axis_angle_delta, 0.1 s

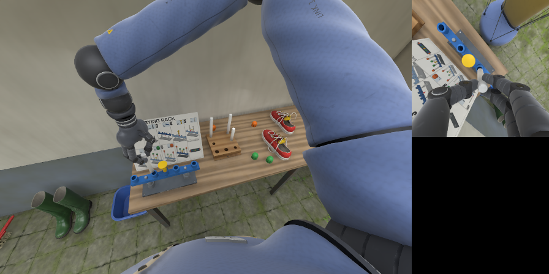R 505 184 286, -3 3 -100, -78 63 4, 3, tips 0 -14 175, 15 13 177, -15 10 177. Base. Head -10 47. Camera 134 -15 763, 66 -11 -74, -17 -99 0

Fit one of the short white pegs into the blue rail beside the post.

position: 0.1 -0.1 -1.3; rotation: -0.68 0.73 0.00 0.7; gripper: 0.0; thumb: 0.0 3.9 -2.6; index: 0.0 -3.3 -1.8; middle: 0.0 -3.0 -1.7
base: 0.0 0.0 0.0
